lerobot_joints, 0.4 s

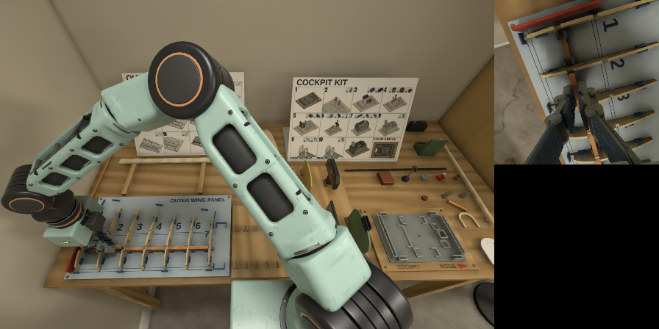R joints -35 58 54 92 -53 59 15, 216 508 914, 0 0 -100, 100 0 0, 7. Torso joints 406. Base. Head -1 52. Camera -4 134 1536, 62 -1 -78, -1 -100 0
{"j1.pos": -34.8, "j2.pos": 57.5, "j3.pos": 53.8, "j4.pos": 92.2, "j5.pos": -52.6, "j6.pos": 58.9, "j7.pos": 15.1, "grip.pos": 5, "t1.pos": 406.3, "forward.pos": 0.0, "left.pos": 0.0, "turn_left.pos": 0.0, "pan.pos": -0.6, "tilt.pos": 51.5}

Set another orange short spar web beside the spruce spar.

{"j1.pos": -35.3, "j2.pos": 58.3, "j3.pos": 52.9, "j4.pos": 92.4, "j5.pos": -53.3, "j6.pos": 57.9, "j7.pos": 15.6, "grip.pos": 0, "t1.pos": 406.3, "forward.pos": -0.1, "left.pos": 0.0, "turn_left.pos": 0.0, "pan.pos": -0.5, "tilt.pos": 51.5}
